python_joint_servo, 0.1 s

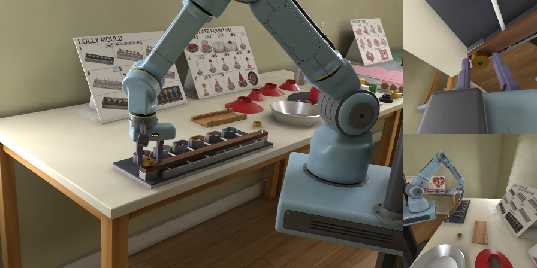R joints -28 40 -13 108 6 39 50, 526 158 845, 0 0 -100, -82 -58 0, 37. Torso joints 490. Base. Camera 145 1149 1303, 22 -91 -34, -96 -26 7
arm.servo_j([-0.491, 0.700, -0.229, 1.890, 0.099, 0.680, 0.866])
arm.gripper.move(0.037)
torso.move(0.490)
base.move(0.000, 0.000, 0.000)

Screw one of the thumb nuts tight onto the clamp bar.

arm.servo_j([-0.416, 0.684, -0.104, 1.905, -0.042, 0.654, 0.547])
